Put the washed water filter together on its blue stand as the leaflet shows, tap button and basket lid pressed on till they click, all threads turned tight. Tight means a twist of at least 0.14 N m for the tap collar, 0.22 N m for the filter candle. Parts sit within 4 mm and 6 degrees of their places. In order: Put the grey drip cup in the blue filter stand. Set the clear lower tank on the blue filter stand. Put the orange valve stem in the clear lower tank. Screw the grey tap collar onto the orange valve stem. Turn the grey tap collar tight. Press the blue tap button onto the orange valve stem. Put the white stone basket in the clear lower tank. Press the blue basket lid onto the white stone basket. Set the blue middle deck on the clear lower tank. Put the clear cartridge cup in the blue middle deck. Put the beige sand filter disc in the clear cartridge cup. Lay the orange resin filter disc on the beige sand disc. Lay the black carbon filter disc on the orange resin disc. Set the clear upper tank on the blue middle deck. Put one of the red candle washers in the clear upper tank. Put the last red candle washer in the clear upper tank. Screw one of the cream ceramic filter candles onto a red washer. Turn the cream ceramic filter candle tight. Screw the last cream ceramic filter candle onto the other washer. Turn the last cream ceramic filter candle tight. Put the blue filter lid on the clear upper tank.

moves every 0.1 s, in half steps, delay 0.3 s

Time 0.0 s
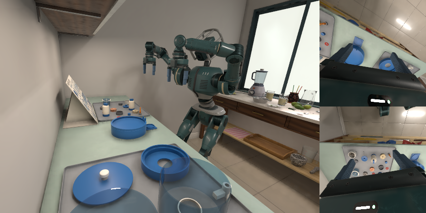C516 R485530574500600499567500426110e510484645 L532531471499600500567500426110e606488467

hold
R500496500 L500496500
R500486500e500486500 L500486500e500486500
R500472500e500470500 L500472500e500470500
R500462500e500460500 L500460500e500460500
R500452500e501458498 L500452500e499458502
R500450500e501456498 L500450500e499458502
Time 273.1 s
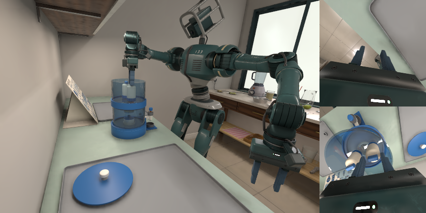C516 R471533447499600499529499404039e474490522 L587586341498600500412499547047e623500401

R500500500500508500500
R500502500500548500500
R500504500500588500500
R500506500500604500500
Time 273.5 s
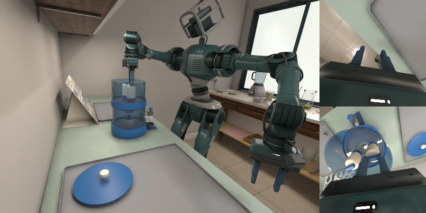C516 R471533447499600499528499404030e474490522 L587586341498600500412499547047e623500401

R500508500500608500500
R500508500500610500500
R500508500500610500500
R500508500500608500500
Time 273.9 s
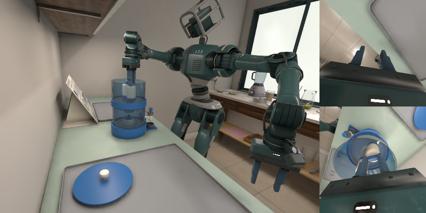C516 R471534447499600499455499411030e474490521 L587586341498600500412499547047e623500401

R500508500500610500500
R500508500500610500500
R500508500499610502500
R500508500499610502500
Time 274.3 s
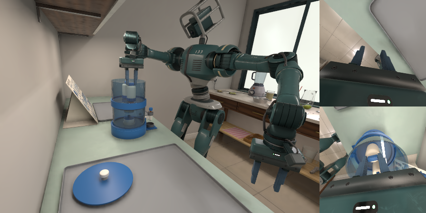C516 R471534447500600500403500474030e474490521 L587586341498600500412499547047e623500401

R500508500500608500500e498510504
R500508500500608500500e499508502
R500508500500610500500e499506502
R500508500500610500500e499506502
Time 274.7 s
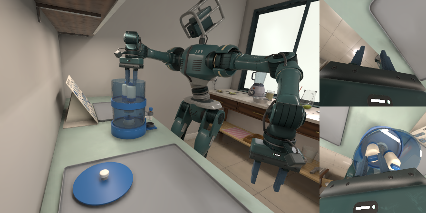C516 R471534447500600499411500546030e474490521 L587586341498600500412499547047e623500401

R502508501500610500500e498506499
R500508500500610500500
R500508500500608500500
R500506500499608502500
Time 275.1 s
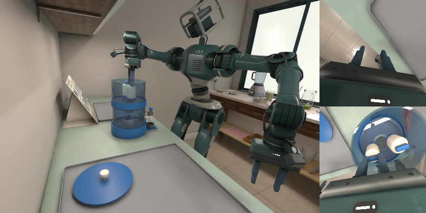C516 R471534447500600499475500597030e474491521 L587586341498600500412499547047e623500401

R500504500499610502500
R501502498500610500500
R501500498500602500500
R501500498499562502500
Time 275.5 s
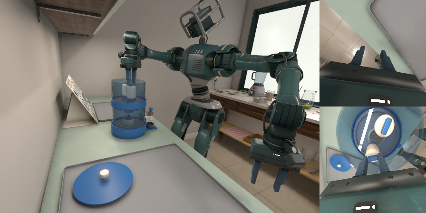C516 R471534447500600499554501584030e474491521 L587586341498600500412499547047e623500401

R500500500499520502500
hold
hold
R500500500500488500514
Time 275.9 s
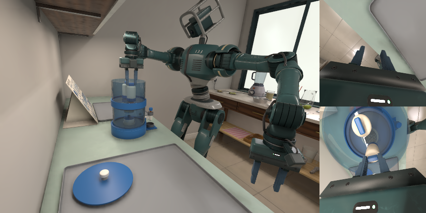C516 R471534447500600500592500539030e474491521 L587586341499600500412499547047e623500401

R500500500500470500500
R501500498499438502500
R500500500499408502500
R500500500500394500500
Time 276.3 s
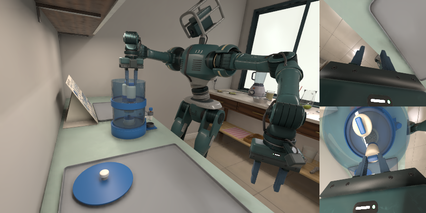C516 R471534447500600500587500549039e474491521 L587586341498600500412499547047e623500401

R500500500501392498500
R500500500502390501500
R500500500500390500500
R500500500500392500500
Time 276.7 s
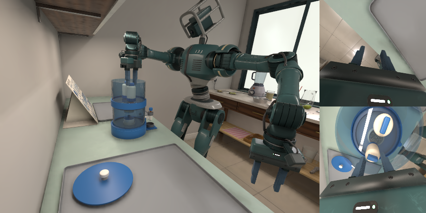C516 R471534447500600499530501595044e474491521 L587586341498600500412499547047e623500401

R500500500500392500500
R500500500500392500500
R500500500500390500500
R500500500500390500500
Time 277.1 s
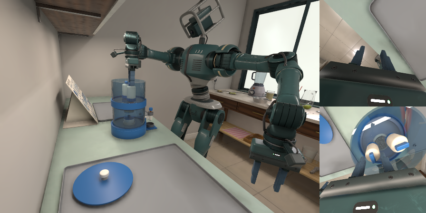C516 R471534447500600499449500586044e474491521 L587586341498600500412499547047e623500401

R500500500500392500500
R500500500500392500500
R500500500500392500500
R500500500500392500500
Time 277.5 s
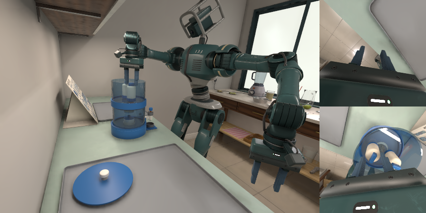C516 R471534447500600499402500519044e474491522 L587586341498600500412499547047e623500401

R500500500502392501500
R500500500502390501500
R500500500501390498500
R500500500501392498500
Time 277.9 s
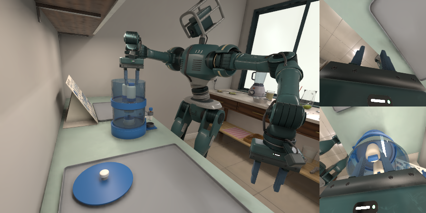C516 R471534447499600499414499449044e474490522 L587586341498600500412499547047e623500401

R500502500500392500500
R500500500500392500500
R500500500500398500500
R500500500500438500500
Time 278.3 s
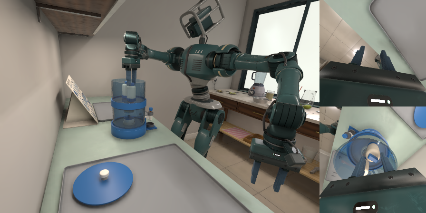C516 R471534447500600499480499402044e474490522 L587586341498600500412499547047e623500401

R500500500500480500500
hold
R500500500500500500460
R500500500500500500460
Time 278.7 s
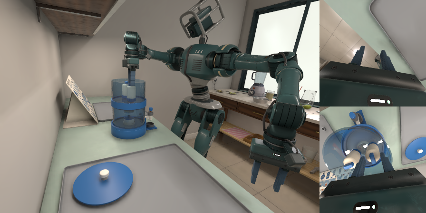C516 R471534447500600499539499408044e474490522 L587586341498600500412499547047e623500401

R500500500500500500460
hold
hold
hold
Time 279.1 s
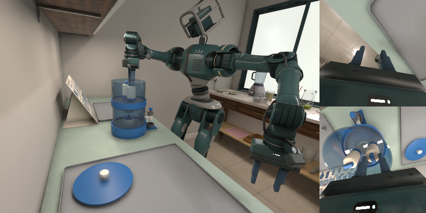C516 R471534447500600499539499408028e474490522 L587586341498600500412499547047e623500401

hold
hold
R500500500500508500500
R500502500500546500500
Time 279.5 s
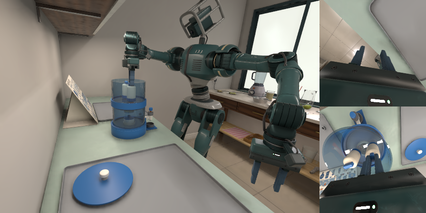C516 R471534447500600499539499408012e474490522 L587586341498600500412499547047e623500401

R500504500500588500500
R500506500500606500500
R500506500500608500500
R499508502500608500500
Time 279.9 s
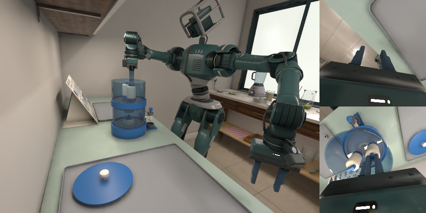C516 R471534447500600499505499400012e474490522 L587586341498600500412499547047e623500401

R499508502500610500500
R499508502500610500500
R499508502500608500500
R501508503500608500500
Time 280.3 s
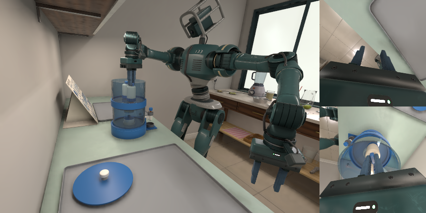C516 R471534447500600499429499429012e474490522 L588586341498600500412499547047e623500401

R501508503500610500500
R501508503500610500500
R500508500500610500500
R500508500500608500500
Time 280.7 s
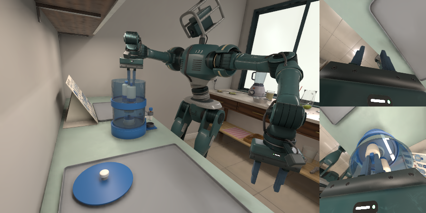C516 R471534447500600499400500505012e474490522 L587586341498600500412499547047e623500401

R500508500500608500500e499510502
R502508501499608502500e497512501
R502508501499608502500
R502508501500610500500
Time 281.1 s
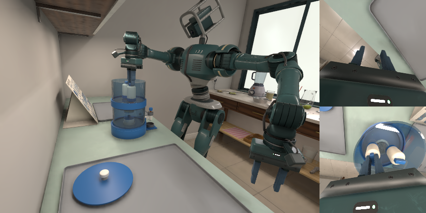C516 R471534447500600500429500571012e474490521 L587586341498600500412499547047e623500401

R502506501500610500500
R500506500500608500500
R501504498500608500500
R501502498500610500500
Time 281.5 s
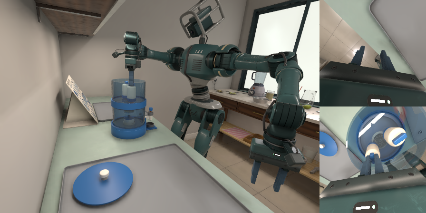C516 R471534447499600499505501600012e474491522 L587586341498600500412499547047e623500401

R501500498500602500500
R501500498500562500500
R500500500500522500500
hold
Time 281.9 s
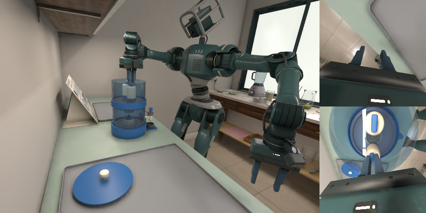C516 R471534447500600500577500564012e474491521 L587586341498600500412499547047e623500401

hold
R500500500500488500532
R500500500500470500500
R500500500500436500500
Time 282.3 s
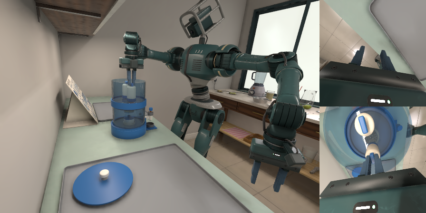C516 R471534447500600500588500548012e474491521 L587586341498600500412499547047e623500401

R500500500500406500500
R500500500500394500500
R500500500500392500500
R500500500500392500500
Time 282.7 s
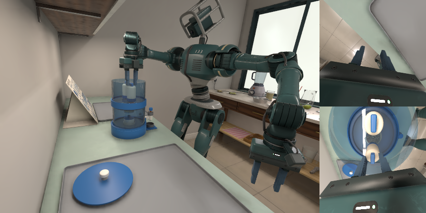C516 R471534447500600500565500576039e474491521 L587586341498600500412499547047e623500401

R500500500500390500500
R500500500500390500500
R500500500500392500500
R500500500500392500500
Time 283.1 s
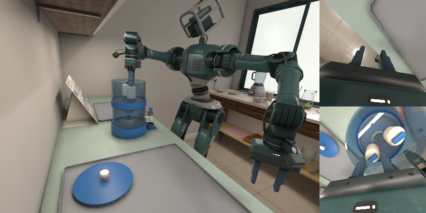C516 R471534447500600499488501599044e474491522 L587586341498600500412499547047e623500401

R500500500500390500500
R500500500500392500500
R500500500500392500500
R500500500502390501500
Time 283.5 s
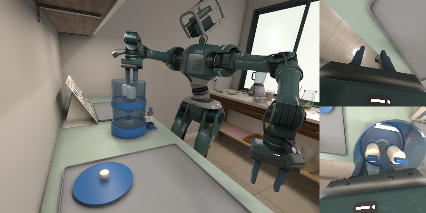C516 R471534447500600499418500557044e474491522 L587586341498600500412499547047e623500401

R500500500502392501500
R502500501500392500500
R502500501501392498500
R500500500501390498500
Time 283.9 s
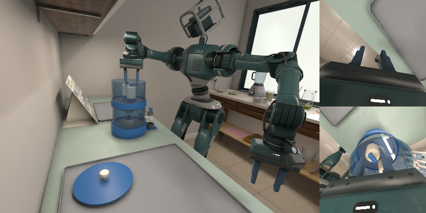C516 R471534447499600500403499477044e474491522 L587586341498600500412499547047e623500401

R500500500500390500500
R499500502500392500500
R499500502500392500500
R500500500500392500500
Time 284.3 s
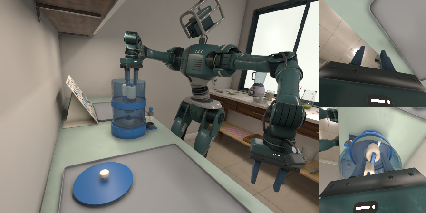C516 R472534447500600499462499408044e474491522 L587586341498600500412499547047e623500401

R500500500500398500500
R500500500502438501500
R500500500502480501500
hold
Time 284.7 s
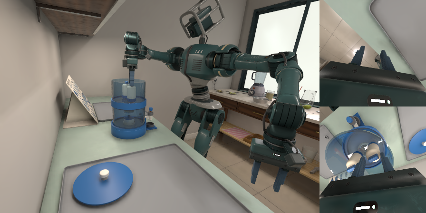C516 R471534447500600499541499409044e473491522 L587586341498600500412499547047e623500401

R500500500500500500460
R500500500500500500460
R500500500500500500460
hold
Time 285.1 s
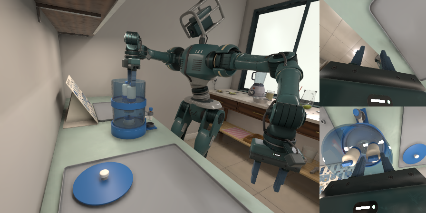C516 R471534447499600500549500413044e474491522 L587586341498600500412499547047e623500401

hold
hold
R500502500500508500500
R500502500500548500500
R500504500498588499500
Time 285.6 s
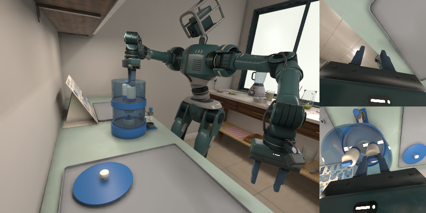C516 R472534447499600500549500413030e474491522 L587586341498600500412499547047e623500401

R500506500498604499500
R500508500500608500500
R499508502500610500500
R499508502500610500500
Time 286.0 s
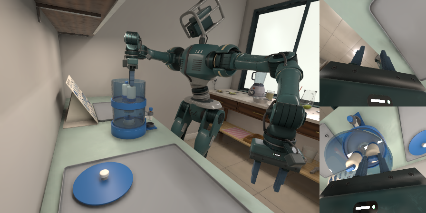C516 R472534447499600500506500400030e474490522 L587586341498600500412499547047e623500401

R499508502500610500500
R499508502499610502500
R499508502499610502500
R499508502500610500500
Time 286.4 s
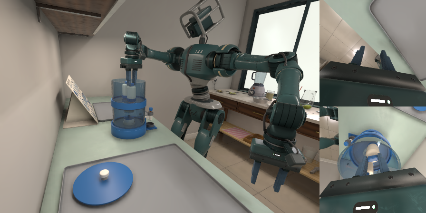C516 R472534447500600500438500422030e474490521 L588586341498600500412499547047e623500401

R501508503500608500500
R501508503500610500500
R502508501500608500500
R502508501500608500500e498512504
